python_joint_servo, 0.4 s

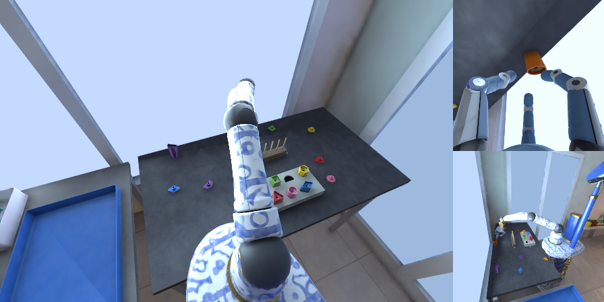R joints 17 64 -25 50 28 52 -44, 687 -320 140, 27 -14 -95, 96 9 26, 48, tips 0 -32 146, 28 16 146, -27 16 146. Torso joints 580. Base. Camera 10 115 802, 59 -30 -75, -45 -89 0
arm.servo_j([0.293, 1.113, -0.443, 0.881, 0.496, 0.916, -0.764])
arm.gripper.move(0.048)
arm.move_thumb(0.000, -0.032, 0.146)
arm.move_index(0.028, 0.016, 0.146)
arm.move_middle(-0.027, 0.016, 0.146)
torso.move(0.580)
base.move(0.000, 0.000, 0.000)

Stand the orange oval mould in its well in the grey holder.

arm.servo_j([0.316, 1.264, -0.433, 0.651, 0.488, 0.956, -0.721])
arm.gripper.move(0.047)
arm.move_thumb(0.000, -0.031, 0.146)
